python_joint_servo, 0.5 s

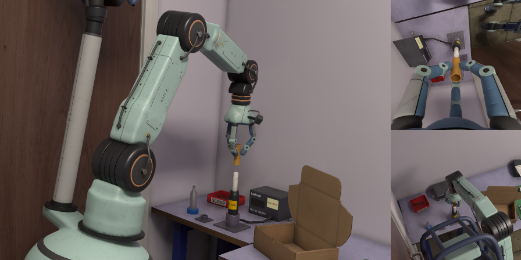R joints -21 14 92 -4 64 -129, 449 170 250, 1 0 -100, -88 47 -1, 16, tips 0 -16 146, 14 8 146, -14 8 147. Torso joints 241. Base. Camera -690 -1282 633, 55 82 -17, 83 -55 6
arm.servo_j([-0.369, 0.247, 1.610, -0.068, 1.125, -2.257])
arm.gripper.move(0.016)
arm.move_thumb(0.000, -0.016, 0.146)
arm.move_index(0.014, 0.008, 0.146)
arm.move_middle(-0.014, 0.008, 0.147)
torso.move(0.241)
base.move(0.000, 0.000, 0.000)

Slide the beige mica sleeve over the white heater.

arm.servo_j([-0.366, 0.259, 1.637, -0.071, 1.089, -2.257])
arm.gripper.move(0.001)
arm.move_thumb(0.000, -0.013, 0.145)
arm.move_index(0.009, 0.006, 0.144)
arm.move_middle(-0.008, 0.005, 0.144)
